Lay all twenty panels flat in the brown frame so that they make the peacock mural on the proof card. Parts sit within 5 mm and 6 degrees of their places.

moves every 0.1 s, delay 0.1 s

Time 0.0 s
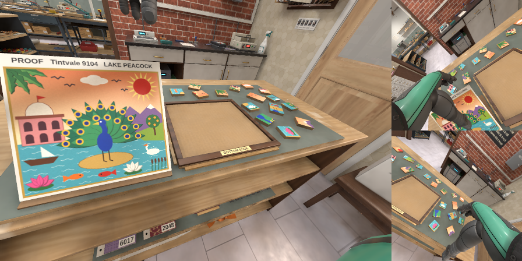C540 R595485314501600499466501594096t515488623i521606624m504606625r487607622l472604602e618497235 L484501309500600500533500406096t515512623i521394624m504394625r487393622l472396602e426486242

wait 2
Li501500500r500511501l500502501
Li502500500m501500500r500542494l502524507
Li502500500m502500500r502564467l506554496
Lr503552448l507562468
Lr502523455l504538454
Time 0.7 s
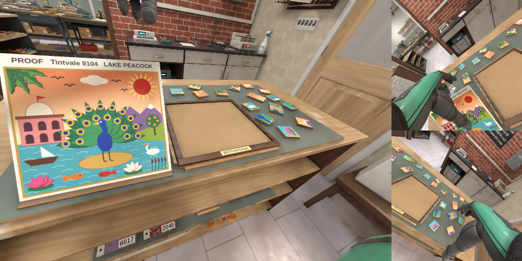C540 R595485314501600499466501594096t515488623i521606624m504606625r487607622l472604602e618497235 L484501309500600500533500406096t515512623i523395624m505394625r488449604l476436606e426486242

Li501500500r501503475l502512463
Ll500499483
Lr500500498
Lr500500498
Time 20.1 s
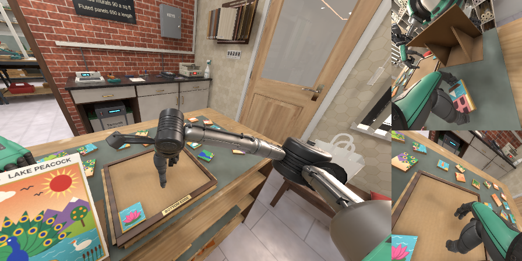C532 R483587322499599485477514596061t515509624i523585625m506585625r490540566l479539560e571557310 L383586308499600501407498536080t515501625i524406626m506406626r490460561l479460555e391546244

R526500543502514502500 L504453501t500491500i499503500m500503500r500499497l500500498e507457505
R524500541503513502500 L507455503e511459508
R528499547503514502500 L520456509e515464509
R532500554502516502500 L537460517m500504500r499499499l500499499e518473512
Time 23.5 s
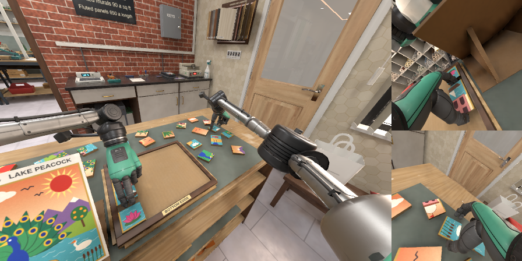C532 R537593416487599511568500573061t515509624i523585625m506585625r490540566l479539560e560550313 L454594311500600500442500582079t515500624i523406625m506406625r490458557l478458551e407535260

Lt502491501i500504501
hold
hold
hold
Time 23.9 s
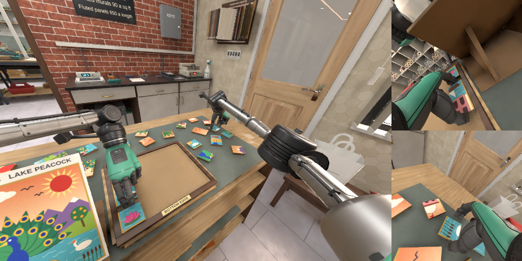C532 R537593416487599511568500573061t515509624i523585625m506585625r490540566l479539560e560550313 L454595311500600500442500582079t515500624i523405626m506406625r490458557l478458551e407535260

L500500500
L500501499
hold
hold
Lt501493501i500503500m500503500
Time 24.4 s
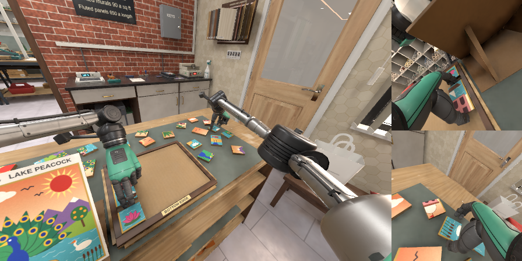C532 R537593416487599511568500573061t515509624i523585625m506585625r490540566l479539560e560550313 L454595311501600500442500582080t515500624i523406626m506406625r490458557l478458551e407535260

L499501499t500497500i500501500m500501500
L499500499499500499500t500501500i500499500m500499500
L499498500497500498500i500499500
L500496502494500495500t501502500i500498500m500498500
L501494503491500493500t501502500i500497500m500497500
L502495500491500494500t500505500i500495500m500495500r500500501l500500501
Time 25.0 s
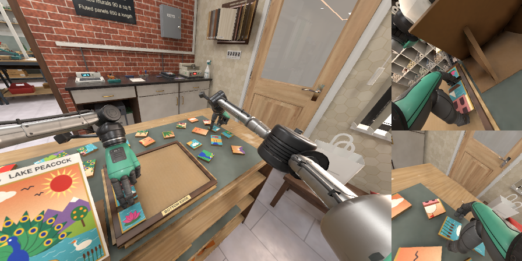C532 R537593416487599512568500573061t515509624i523585625m506585625r490540566l479539560e560550313 L454594311506600494442508581084t515503624i523404626m506404625r490458557l478458551e410538262

R500501500 L504497496494500497500t500505500m500495500r500500502
R498504501 L506498491r500502506l501502505
R497508501500499501500 L507499489t500501500l500501503e494496496
R498509501 L505499490500500499500r500501503e494495496
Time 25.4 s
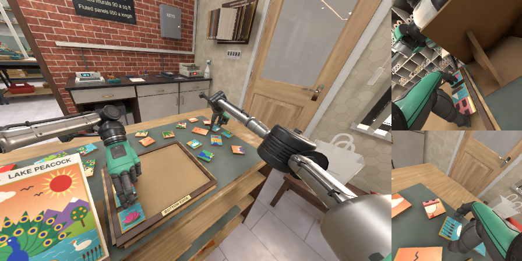C532 R536594416487599511568500573061t515509624i523585625m506585625r490540566l479539560e559550313 L456592309510599486443517580094t515508624i524399626m506399625r490458559l478459553e410539262

R499507500 L504499493r500500502l501502503
R499504500 Lr500500502l501502503
Ll501501503
Lr500500502
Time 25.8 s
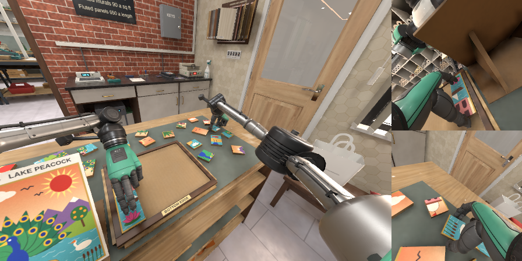C532 R536596417487598512568501574061t515509624i523585625m506585625r490540566l479539560e558551313 L457592306511599487443517580095t515509624i524399626m506399625r490460564l479462558e408537261

Lt499499501r500500502l500500501
Rt500503500i500497500m500498500 L500500500t499501500i500497500m500498500l500500501
R500502500t500505500i500491500m500492500 L498499503t499502499i500496499m500497500
R501503499500499500500t500505500i500493500m500490500 L496497506m500497500
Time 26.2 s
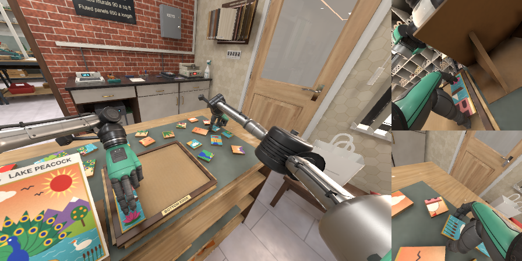C532 R536597417487598512568500573057t515511624i523582625m506584625r490540566l479539560e558552313 L457592307511598486443517580096t515510624i524397625m506397625r490460566l479461559e408538261

R500503499t500505500i500495500m500495500 L495492506500499500500t500501500
R500501499t500499500i500501500m500495500 L494489506501496500500
R499494499m500495500 L484489514502487500500
R499486497499498500500 L473491524502478500500
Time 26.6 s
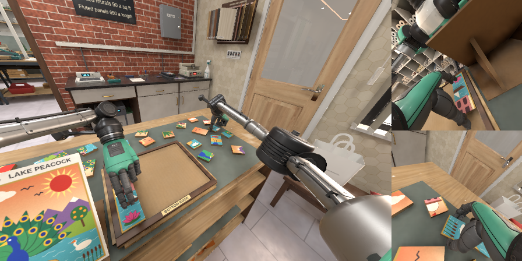C532 R536596416487598512567500574054t515510624i524580625m507579625r490540566l479539560e559552313 L453588310512599489437516576096t515511623i524395625m506395625r490460566l479461559e407537261

R496480489500489500500t500505500i500498500m500501500r500500499 L465494530503472501500e490498492
R494479478500480501500t501511500i500496500m500500499r500500497l500501498 L463497531504470501500e490497492
R492483466500469501500t501511499l501500497e558504486 L462498532504468502500
R489488456500460500500t500509499i500495499m500496499r500500497l501500497e560503480 L459499534504466502500
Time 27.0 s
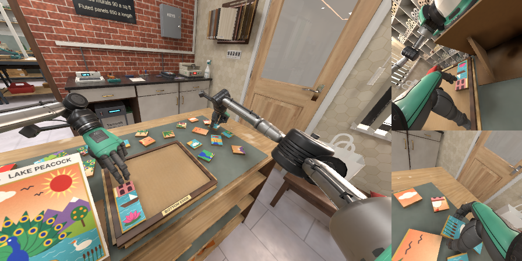C532 R533588408484598508545500589052t515513625i524580626m507580625r490540564l479539558e576552310 L439587324514599498410513542096t515511623i524395625m506395625r490460566l479461559e404536257

R486495450500455500500t500507499r500500497l501500498e554504477 L455501532505464503500e486507488
R485498450500453500500m499495500r500500497l500500498e544502477 L452501528505463504500e482505483
R484499450499453500500r500500497l500500498 L449501522504462504500e479500479
R484498450499453501500t500508499i499496500r500500497l500500498 L447499517503463504500e480497477
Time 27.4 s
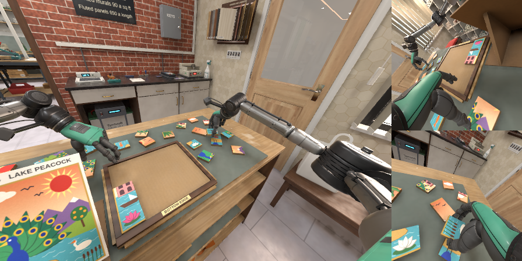C532 R527587387484599497480500598051t515512624i524579625m506579625r490540561l479539555e595553300 L418587337507599509401508491096t515511623i524395625m506395625r490460566l479461559e398538252

R484499449499453501500 L446500511503463505500e479494475
R485498450500453501500r500501498l500501498 L445499506503463505500
R484499449500453501500 L444500502502464505500
R484500449499453501500 L443501501501465505500
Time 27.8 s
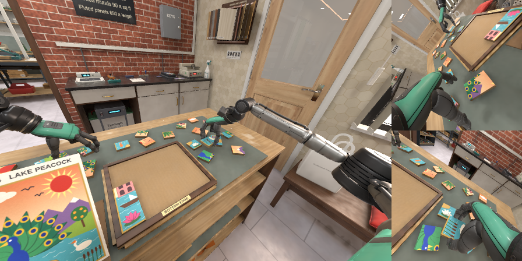C532 R520588365490599487423500564051t515513624i523579625m506579625r490541558l479540553e601554296 L394587341495599513419503441096t515511623i524395625m506395625r490460566l479461559e389536242

R484500450499453501500r500501499l500501499 L448504501501467505500e490493484
R483500450499453500500 L454507500500471504500e495492489
R483499449499453500500 L469510500500480503500
R483499448499453501500m501496499r499501499 L485512500500490502500
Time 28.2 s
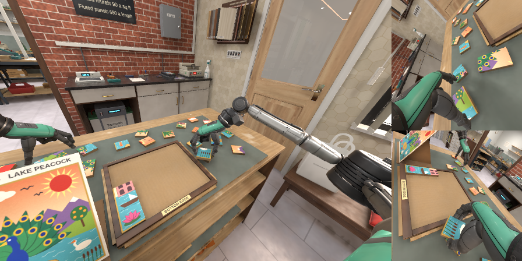C532 R515588346499599483401501510051t515513624i523579625m506579625r490541557l478541552e599556297 L376589341486599509448500415096t515511623i524395625m506395625r490460566l479461559e387534237

R484502450499455501500 L496512499
R485503455500459500500e480506512 L499505500500499501500
R489506467500470500500e484504509
R494509480499482500500
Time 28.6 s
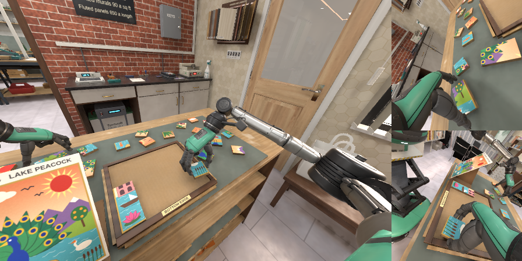C532 R509589325509599487415501448051t515513624i523579625m507579625r490542557l478541552e590559302 L374592341485599508453499412096t515511623i524395625m506395625r490460566l479461559e387534237

R497507491499492500500
R499504497
hold
hold
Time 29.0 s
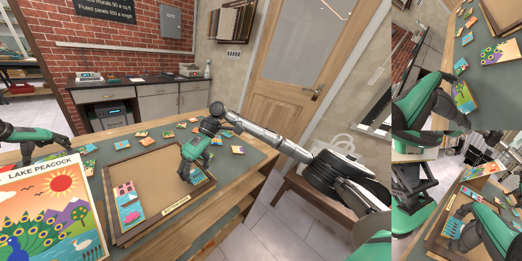C532 R508591323510599486419500442051t515513624i523579625m507579625r490542557l478541552e589560302 L374592341485598508453500412096t515511623i524395625m506395625r490460566l479461559e387534237

R499501500496500499500
R497503499493500499500
R497506499
R499508500
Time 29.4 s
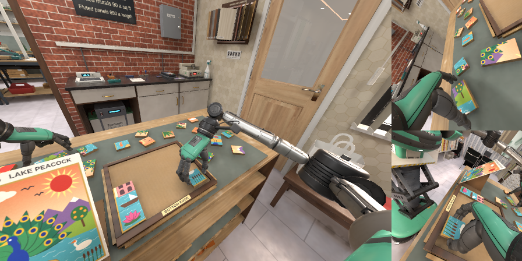C532 R507592323511597480419498442051t515513624i523579625m507579625r490542557l478541552e587561303 L374592341485598508453499412096t515511623i524395625m506395625r490460566l479461559e387534237

R501508499
R502506498
R501504499
hold
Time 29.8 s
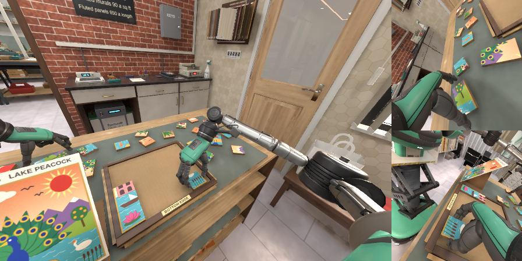C532 R507595322511597480419498442051t515513624i523579625m507579625r490542557l478541552e587562303 L374592341485598508453500412096t515511623i524395625m506395625r490460566l479461559e387534237

R500501499
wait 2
Rt501506500i500497500m500497499 Lt500496501i500504501m500503500
R501500499500500499500t500502500i500499500m500499500 Lt500495501m500502500
Rt500499500i500501500m500501500 Lt500491503i500506502m500504501r500500498l500499498
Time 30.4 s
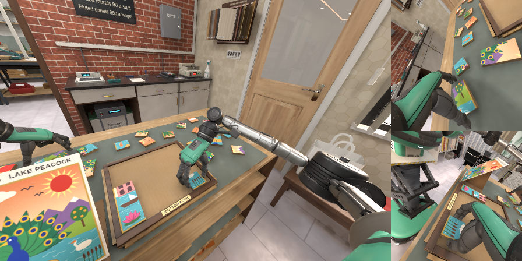C532 R508595322512597480419498442052t515512624i524579625m507579625r490542557l478541552e587562303 L374592341485598508453500412095t515508624i523398625m506397625r490460566l479461559e387534237

R500498499502501497500t500499500i500501500m500501500 Lt500499500i500501500m500501500r500500501l501500500
R500497498504504493500t500498500i500502500m500502500 Lt500497501i500502500m500503500r500500499
R500495497506507490500t500498500i500503500m500503500 Lt500496501i500503500m500503500r500500497l500499498
R502495499506506491500t500495500i500506500m500507500r500499501l500500501 Lr500500497l501500497
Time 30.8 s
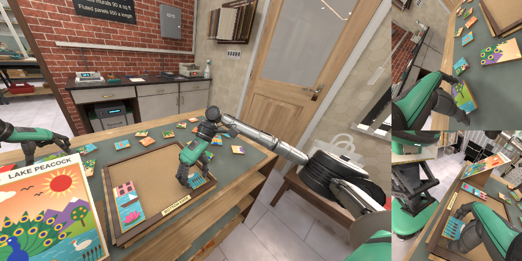C532 R508594322520597485416508446056t515510624i524581625m507581625r490542557l478541552e587561303 L374592341485598508453499412085t515503626i523405627m506400625r490460565l479461558e387534237

R505497502504503494500i500506500r500500503l500499504 L500500500r500500497l501500497
R511499505r500499504l500499503 L501505500501501500500t500507499i501493498m500498500r500500502l500500502
R515499507t500499500l501498504 L501509501r500500502l500500502
R513500506r501497504l501499503 L501509500
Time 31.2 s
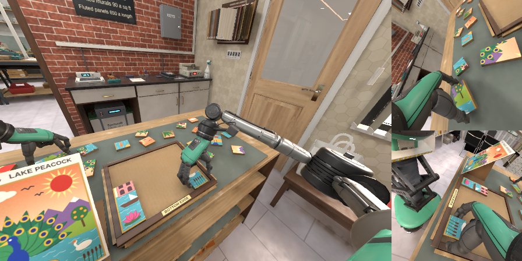C532 R511593323524596487415515449066t515506624i524587625m507588625r490541560l478540555e588559303 L374594341485598509452500412086t515504625i523405627m506401626r490460564l479461557e387535237

R508500504r500498504l501499503 L500507500i500494498r500500502l500500502
R504500502r500499503 L500504500i500497499
Rm499499500l500500502 Li500496499
Rr500501501 Li500495498
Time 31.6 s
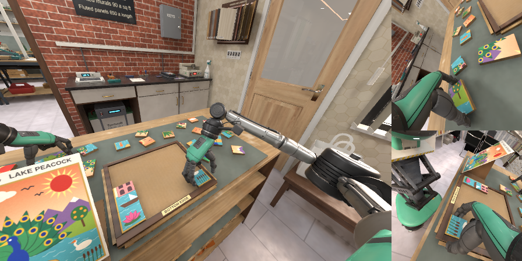C532 R514594325524596487415515449067t515506624i524587625m506589625r490539564l478539559e590559302 L374596341485598509452501412091t515507624i523403627m506399626r490460566l479461560e387536237

Rr500501501 Li500494498
R500499500t500498500i500503500m499500500r500501501 Lt500498500m500502500
R498498499t500497500m500501500 L500501499500500499500t500492500i500501499m500508500
R497496499i500503500m500502500r500500501 L499501499500501499500t500489500i500505499m500511500
R499492500501501500500 L499501499t500491500m500505500
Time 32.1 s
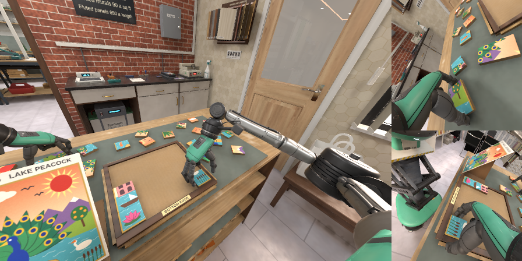C532 R514593325524596487415515449071t514504624i524590625m506590625r490540566l478539559e589559302 L374596341486599509451501413082t515501625i523403627m506406626r490460566l479461560e387537237

R505488504501502501500 L499500499t500501500i501494498m500500499
R517488516501506503500e513490495 L499494498t500497501i501495500m500503500r500500499l500500499
R529490529502510504500 L503486499499499500500t500494501i500498501m500505500r500500497l501500497
R540493538504514505500 L519478501500495500500i500502501
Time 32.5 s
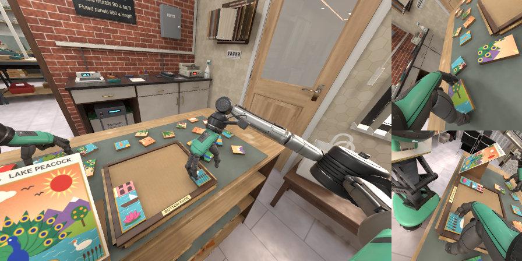C532 R520588331520597487411513457073t514503624i524591625m506591625r490540566l478539559e594555300 L374594341486599509451501413084t515501625i524399626m506405625r490460565l479461559e387536236

R546496543505516506500 L538477502500490501500t500493501i500503501m500505500r500500497e499473491
R548498544505517506500 L554482502500486501500r500500497l500500498e503466494
R548500544506517506500 L564490503500484500500l500500498e507471501
R547501545507517505500 L569497503499483500500t499494500r500500497l500500498e509482508
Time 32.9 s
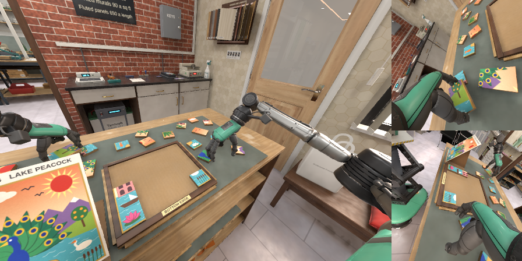C532 R539587350508599491402506480073t514503624i524591625m506591625r490540566l478539559e603553294 L395587342484598506468500405081t515500625i524402627m506405625r490460561l479461556e387524234

R545503545507517504500 L569499503500482499500r500500497l501499498e513484514
R541505540506515504500 L569498504500482499500
R535508533505513503500 L569498503500482500500r500499498l500499498
R522511521504508501500 L569498503500481500500e533481531
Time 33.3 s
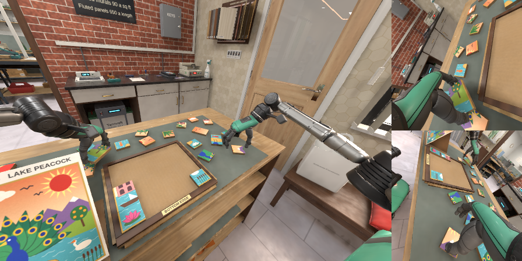C532 R556589367501600498400501503073t514503624i524591625m506591625r490540566l478539559e605552292 L424586342483598501493500400081t515500625i524402627m506405625r490460559l479460553e396516243

R509512509502503500500 L568499503500481500500e540483534
R501508502501501500500 L568499503500482500500r499499499l500499499e545488535
L568500503500482500500
L569499503500482499500e548507534
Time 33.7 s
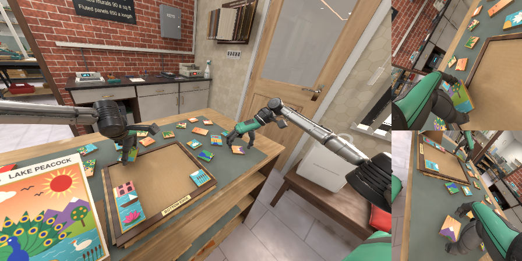C532 R559593369500600500400500507073t514503624i524591625m506591625r490540566l478539559e605553292 L449587343482598497516500401081t515500625i524402627m506405625r490459558l479459552e409512254

L569499503500482499500m501506500r500499499
L568500502500482500500
Re500500499 L568500502500483501500e558525526
L563502502501484500500e554539523
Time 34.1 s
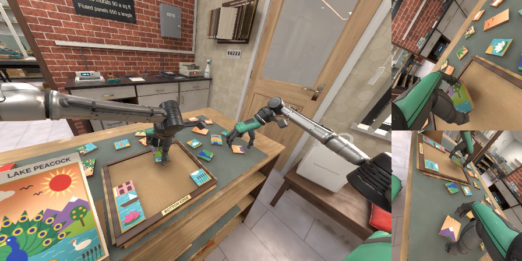C532 R559592369500600500400500507073t514503624i524591625m506591625r490540566l478539559e605553292 L478586343484598492542500409081t515500625i524402627m507405625r490458557l478458552e432515267

L554504501500486500500e550540515
L536507500500490500500e538531508
L519509500500495500500e521523504
L506506501
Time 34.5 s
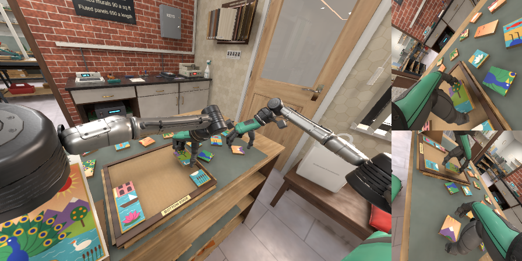C532 R558593369500600500400500506073t514503624i524591625m506591625r490540566l478539559e605553292 L498589344486598489558499418081t515500625i524402627m507405625r490458557l478458552e452530274

hold
hold
hold
L499502497507500495500e481503501
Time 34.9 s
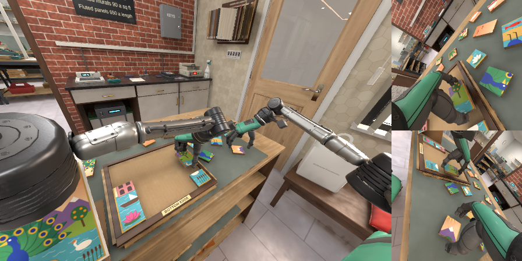C532 R559593369500600500400500506073t514503624i524591625m506591625r490540566l478539559e605553292 L499590344486598489558499419081t515500625i524402627m507405625r490458557l478458552e454533274

L498505494512499491500e467509501
L497507495509499493500e475512500
L499508498e491512500
L501507500e499511500
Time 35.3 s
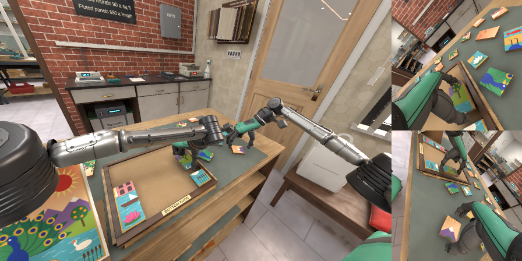C532 R559593369500600500400500506073t514503624i524591625m506591625r490540566l478539559e605553292 L499592343495600501559504419081t515500625i524402627m507405625r490458557l478458552e446536274

L502508501e502511501
L501505501e501509500
Le500508500
R500499500 L500502500t502494501m499506500r500499500
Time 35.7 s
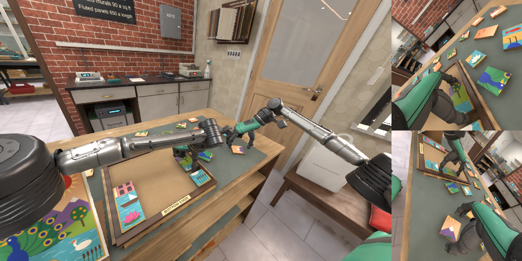C532 R558593369500600500400500506073t514503624i524591625m506591625r490540566l478539559e605553292 L499595343495600500559503419081t514500624i524402627m507405625r490458557l478458552e445541275

hold
hold
Rt501502500i500499500m500499500 L501503500t501497500m500503500
Rt501507500i500497500m500497500r500500499l501500499 L502503500500500500500t501500500m501500500r500501500
Rt500503500m500498500r500501500l501500500 L501501500499500500500t500501500i500499500m501499500
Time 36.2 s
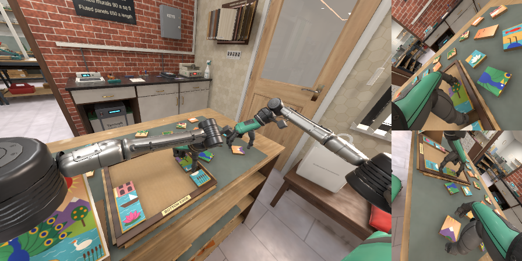C532 R559593369500600500400500506071t515504624i524590625m506591625r490540566l478539559e605553292 L499595344495600500559503419082t514500624i524402627m506405625r490457557l478458552e446542275

Rt500504500 L501499501498500499500t501502500i500498499m501498500
Rt500499500i500498500m500498500r500500501 L501496502494496495500t501503500m500498500
L501494503491493492500t500503500m500497500
R498501499 L502495500492494493500t500502500
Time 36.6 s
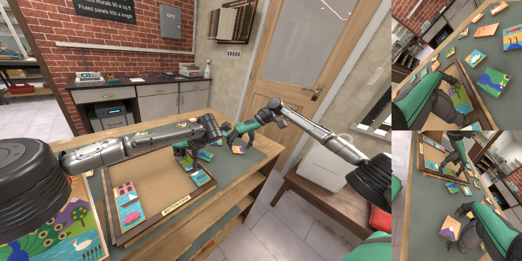C532 R559593369500600500400500506065t515507624i524587625m506588625r490540566l479539559e605553292 L500594344502600492563492423086t515504624i523404627m507402625r490458557l478458552e448542275

R497504499500499499500 L504496496495497496500t500503500i500495499m500497500r500500502l500501501
R498508500 L507498492t500503500
R499510500 L510499490l500500502
R500509500 L509499491l500500501
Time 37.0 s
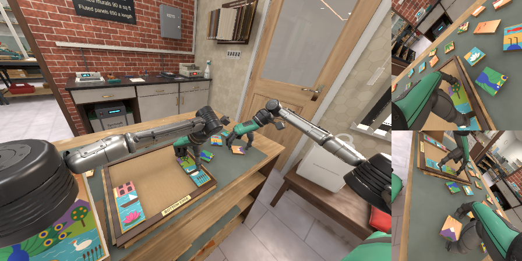C532 R558596369501600500400501506065t515507624i524587625m506587625r490540567l479539559e604554292 L503593341506599487564486425092t514507624i523400626m507399625r490458559l478459553e449543275

R500505499 L506499494
R500502500 L503500497
Li500499500
hold
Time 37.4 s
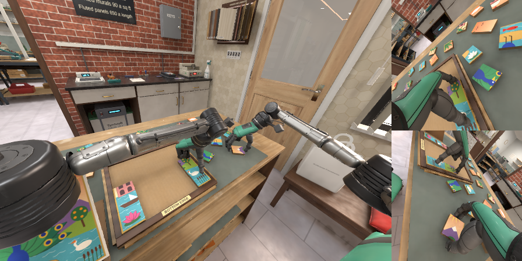C532 R558598369501600500400501506065t515507624i524587625m506587625r490540567l479539559e604555292 L505593340506599487565487425094t514507624i523398626m507398625r490458559l478459554e450543275

hold
Rt500506500i500494500m500494500 L498498502i501500500
R501499499t500512500i500489500m500489500 L496496505
Rt500504500i500499500m500499500r500500499 L495491504m500502500
R500498499t500508500i500497500m500498500r500500497l500500498 L493485500500501500500i500499500m499500500r500501503l500500502
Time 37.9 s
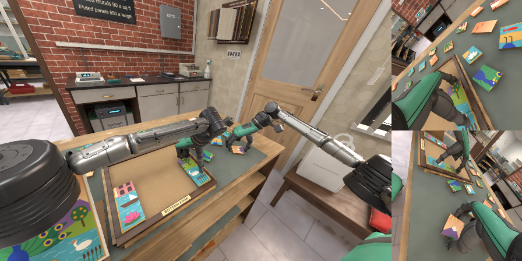C532 R558598369501600500400501506052t515513624i524580625m506580625r490540567l479539559e605555292 L504592341506599487564486425094t514507624i524398626m507399625r490458559l478459554e449542275

R499491499l500500497 L482477493500502500500r500502503e476485498
R495483499500501500500t500508500i500496500m500496500r500500497 L468471488501504501500i499500500m500499500r500502504l501502503e461476495
R479478496500507500500i500495499m500495499r500500497l501500497 L456467483502505501500t501500500i499501500r500501503l501502503e448474489
R460478492500514500500t501508499r500500497 L450466479502506501500i500501500l501501503e443479483
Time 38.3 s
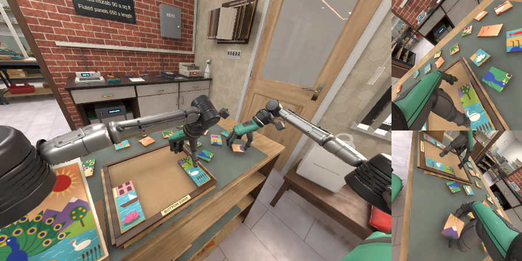C532 R556593369501600500400501507052t515515625i524581625m506582626r490540563l479539557e605553292 L494581338504599489561488422094t514507624i524398626m506399625r490460563l478460556e434533272

R445485489500520500500r500500497l501501498 L447466478502507501500r500500502e443484478
R435491488500524500500i499496500r500500497l500500498e498497502 L446466478502507501500l500500502e445486473
R431497488500526501500 L446466478502507501500r500500502e449489469
R430499487500526501500r500501498l500501498 L446466478502507501500r500499501e453489465
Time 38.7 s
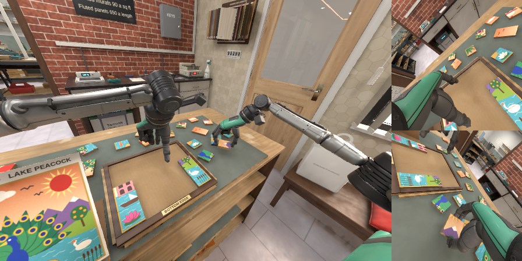C532 R533587365502600500407502537051t515514624i524581625m506581625r490540560l479539554e604552293 L472567329502600492553492416091t515507624i524403627m507398625r490460565l479461559e411527262

R430500487500526501500 L447467478502507501500
R431500487500526501500 L447467479502507501500
R435502488500524500500t500508499i500495500r499501499l500501499 L447467479502506500500
R443503490501522500500 L447468479502506500500
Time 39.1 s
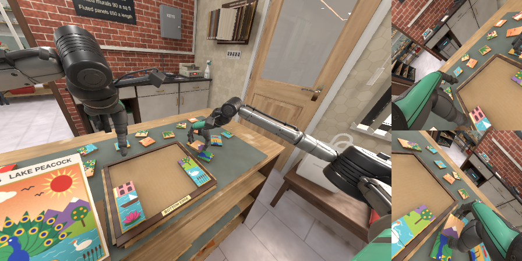C532 R507588360501600499424501565051t515514624i523581625m506581625r491541558l479541552e595555300 L452555321501600496545496411091t515507624i524403627m507398625r490460566l479461560e397526249

R460506493501515500500 L452470480502506501500
R479508495500508500500r500501499 L459475483502506501500e481499465
R493506498500504501500 L472484488e488499475
L484492493500502500500e493501485
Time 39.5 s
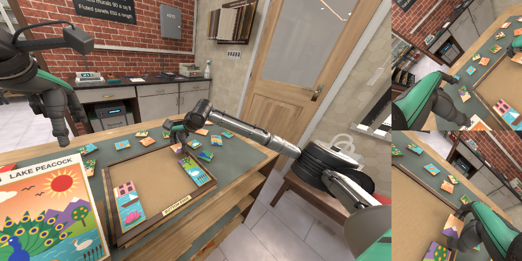C532 R489590357501600500441501581051t515514624i524581625m506581625r490542557l479541552e581558307 L430542313500600500537500407091t515507624i524403627m507398625r490460566l479461560e385526230

L493497497
hold
hold
L500500500
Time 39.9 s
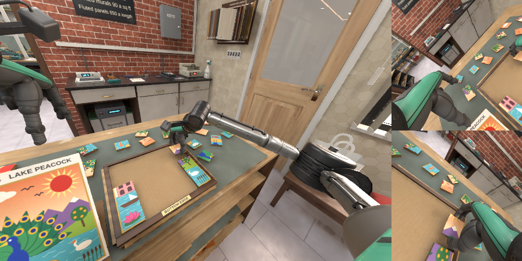C532 R489591357500600500442500581051t515514624i524580625m506581625r490542557l479541551e581558306 L427541312500600500536500407091t515507624i524403627m507398625r490460566l479461560e384526229

R500501500
R500506500500500499500
R500511500
R500511500
R501508500
